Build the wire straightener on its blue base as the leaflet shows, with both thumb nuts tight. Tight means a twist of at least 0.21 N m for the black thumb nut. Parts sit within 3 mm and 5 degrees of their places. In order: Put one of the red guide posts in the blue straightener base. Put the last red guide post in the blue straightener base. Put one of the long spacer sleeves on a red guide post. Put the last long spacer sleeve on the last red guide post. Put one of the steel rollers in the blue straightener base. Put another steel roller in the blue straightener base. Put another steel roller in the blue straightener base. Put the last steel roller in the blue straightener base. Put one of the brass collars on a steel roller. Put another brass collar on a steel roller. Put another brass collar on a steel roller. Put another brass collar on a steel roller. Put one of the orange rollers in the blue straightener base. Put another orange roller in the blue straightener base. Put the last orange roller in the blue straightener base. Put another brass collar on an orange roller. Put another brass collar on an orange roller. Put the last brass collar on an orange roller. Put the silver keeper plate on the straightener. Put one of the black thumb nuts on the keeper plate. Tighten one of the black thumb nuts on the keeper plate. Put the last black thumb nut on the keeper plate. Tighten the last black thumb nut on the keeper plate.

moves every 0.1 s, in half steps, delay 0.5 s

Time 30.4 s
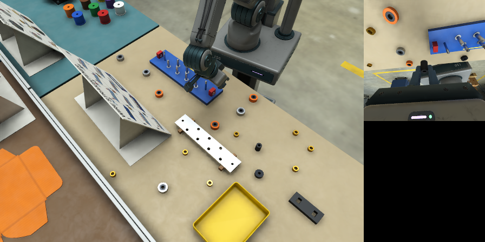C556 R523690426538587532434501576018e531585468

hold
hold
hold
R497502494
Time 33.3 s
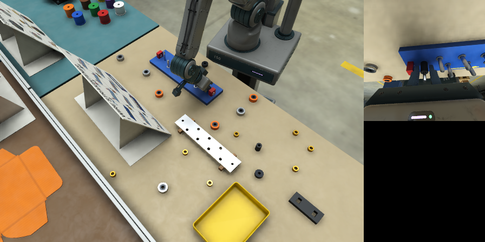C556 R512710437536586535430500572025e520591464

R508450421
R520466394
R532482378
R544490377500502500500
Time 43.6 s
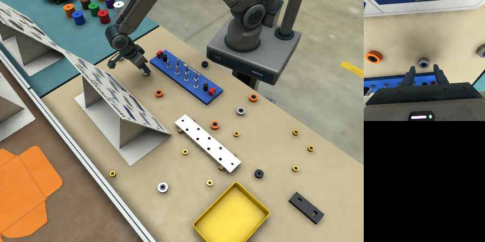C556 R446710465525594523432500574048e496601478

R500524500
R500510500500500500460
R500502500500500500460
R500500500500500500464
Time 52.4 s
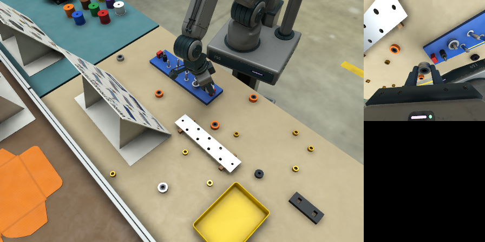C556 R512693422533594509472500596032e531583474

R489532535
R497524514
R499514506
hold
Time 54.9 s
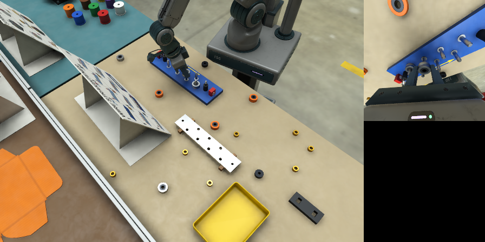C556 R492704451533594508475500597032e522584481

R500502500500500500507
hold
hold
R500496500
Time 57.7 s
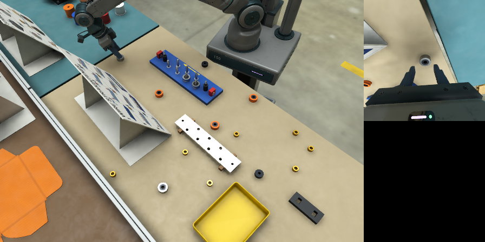C556 R416710490533594511469500595048e478619491

R503518506
R503528506
R500530502
R500522500
R500512500500500500460
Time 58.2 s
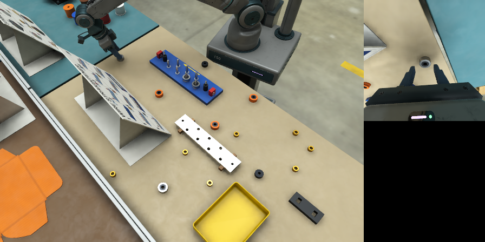C556 R415710490533594511469500595048e477620491

R500504500500500500460
R500500500500500500460
R500500500500500500490
R500496500500500502490
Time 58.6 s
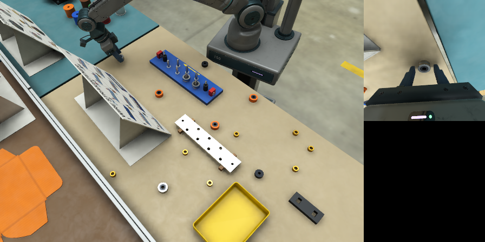C556 R416716491533594511468500595048e476622491

R502478498500500502490
R510456495500500500500
R533436487
R560428474
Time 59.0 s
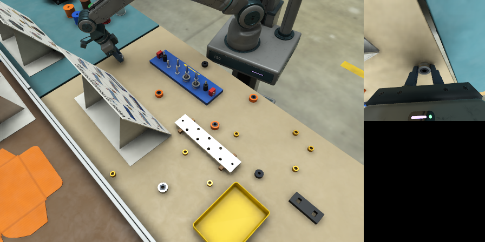C556 R416717491533594511468500595032e476623491

R585436462500502500500
R598452456500504498500
R606466453500504498500
R608474453500504498500
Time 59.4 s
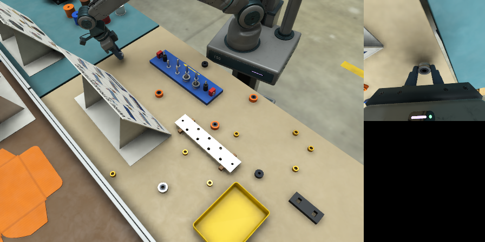C556 R417711490532594511469500595032e477620491

R610482451502504500500
R610488451502504500500
R612494451500504498500
R610498453
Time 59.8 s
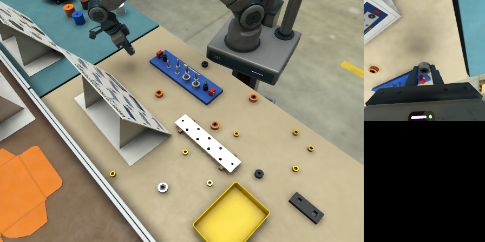C556 R435699482532594510470500595032e491603488

R606504453500502498500
R596510458
R570518471500502500500
R538522482
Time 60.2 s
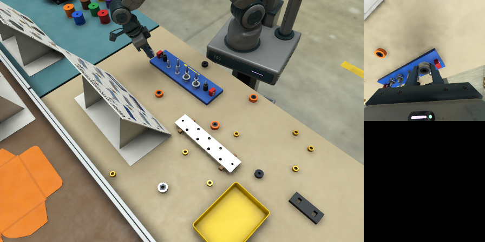C556 R458696472532594510473499596032e507591486

R515516492500502498500
R508508497
R504504500
hold
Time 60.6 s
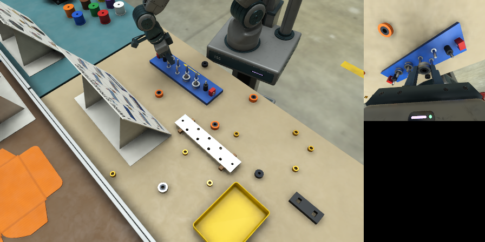C556 R479697463533594509474500597032e519584485

hold
hold
R500502500
R500504502
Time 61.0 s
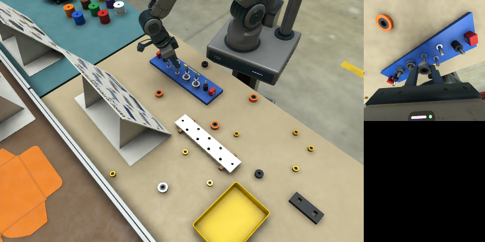C556 R483700462533594508475500597032e520584484

R500508502
R500508500
R500512500
R500514500
hold
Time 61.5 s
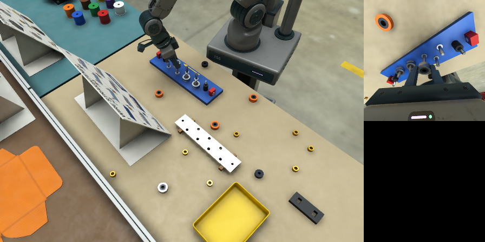C556 R483701461533594508475500597032e520584484

hold
R500500500
hold
R500502500
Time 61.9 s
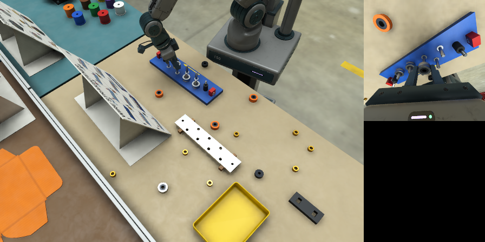C556 R483703462533594508475500597032e519585484

R500514500
R500528500e480510498
R500534500
R500532500
R500522500
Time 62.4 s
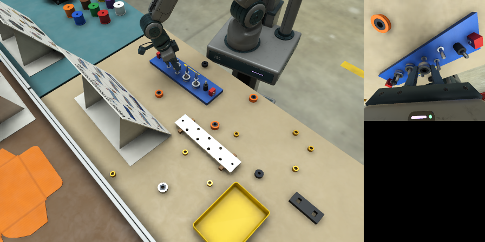C556 R483704462533594508475500597032e518585483

R500510500500500500515
R500502500500500502507
R500500500
R500500500500500500500
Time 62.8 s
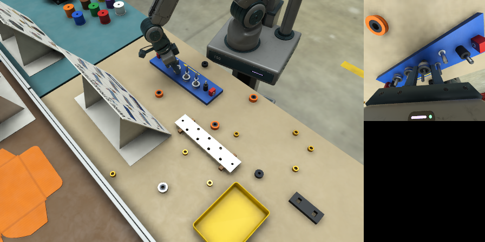C556 R482709462534594508475500597032e515587482

R500496500
R500474500
R502450500
R509434493500504500500
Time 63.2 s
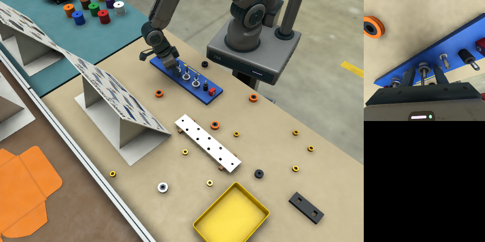C556 R482712462533594508475500597042e513588481

R522432478500510500509
R543442444500524500500
R560456412500536498500
R562470389502546498500
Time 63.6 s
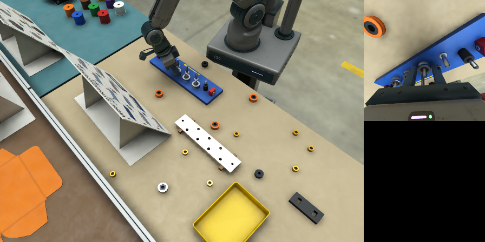C556 R482710461533594508475500597039e514587482

R554480378502550498500
R544486371500552500500
R533490366500554500500
R525494365500556498500
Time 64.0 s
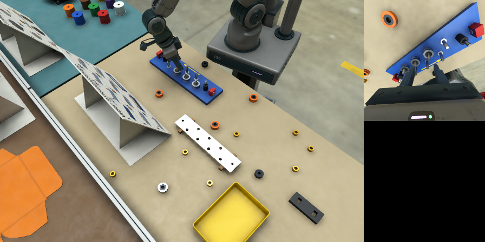C556 R487697456533594505484500599048e524582485

R515498362498556498500
R503500361498556500500
R495500362500556500500
R485504363500556500500
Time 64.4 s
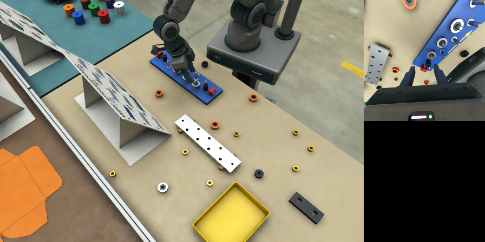C556 R499692431533594494518499598048e530581481

R475506364498554500500
R465508365498552500500
R455510368500552502500
R447514373500552502500
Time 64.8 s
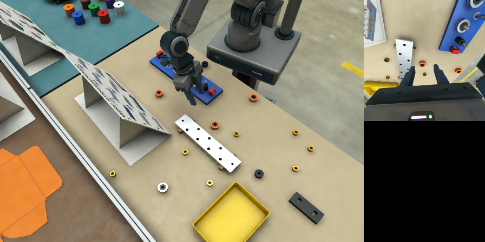C556 R502691403529594482555499583048e530584471

R440518377498550500500
R428524384498546500500
R419532391498542502500
R414548404500538502500
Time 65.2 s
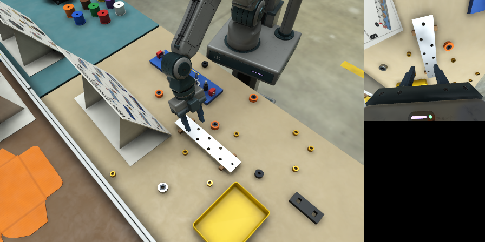C556 R498692374520594472583499556048e528593455

R418560422498530502500
R439564452498520500500
R464554477
R483532494498504502500
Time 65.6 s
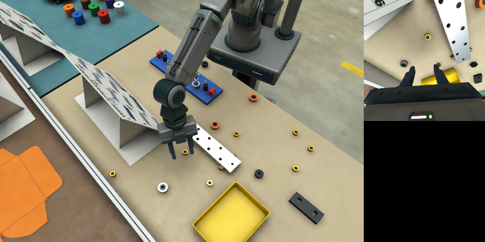C556 R486695349509594467597499524048e526609438

hold
hold
hold
hold
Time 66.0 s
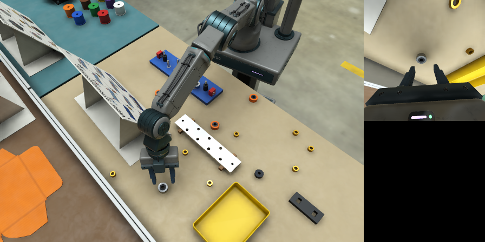C556 R472706332502594466600499502048e519634425

hold
R506508501
R508520501
R508530499
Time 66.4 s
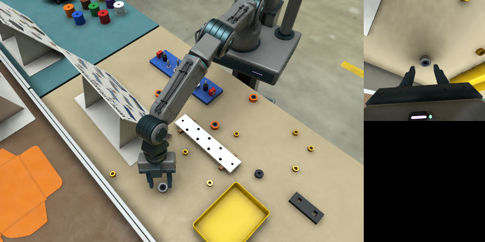C556 R470710332500594466600500501048e517638424

R502532500
R500524500
R500512500500500500460
R500502500500500500460
R500500500500500500460
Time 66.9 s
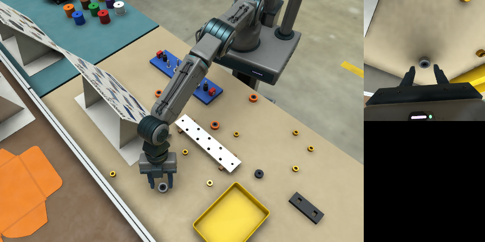C556 R471712332500594466600500501048e518637424

R500500500500500500490
R500496502500500500490
R504474504500500500490
R511448509500498500500
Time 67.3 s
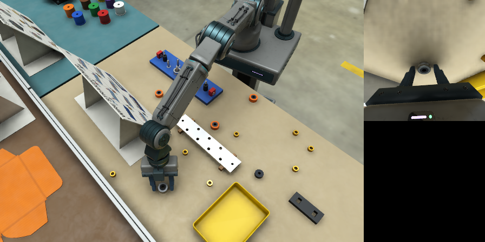C556 R471717331500594466600500501043e518639423

R534430535500496500500
R554424563500494500500
R567432588500492500500
R566448604502490500500
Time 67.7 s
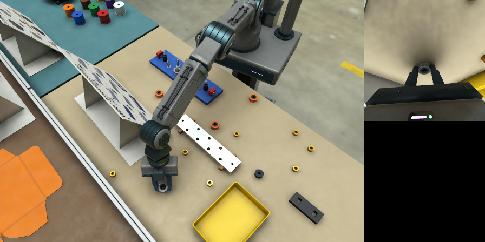C556 R471716332500594466600500501033e518639423

R557464615502488500500
R552470620502488500500
R544476624502488500500e519418593
R537480629502488500500
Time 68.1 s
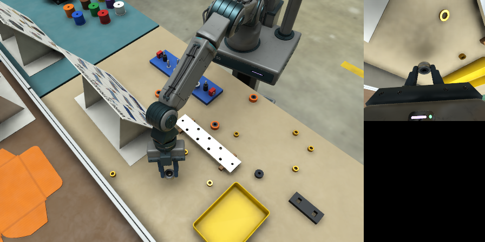C556 R479702341501594465600500504033e524622429

R527484632502488498500
R521486633502488498500
R511490632502488500500
R505492634500488500500
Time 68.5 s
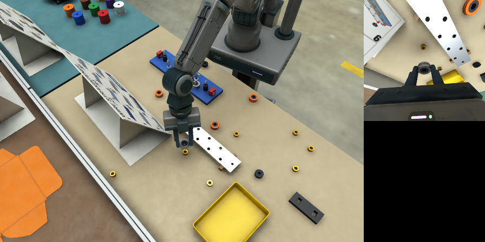C556 R491694364503594465599501512033e532598446

R497494633500490500500
R491496632502490500500
R483498630502488500500
R475500631500488500500
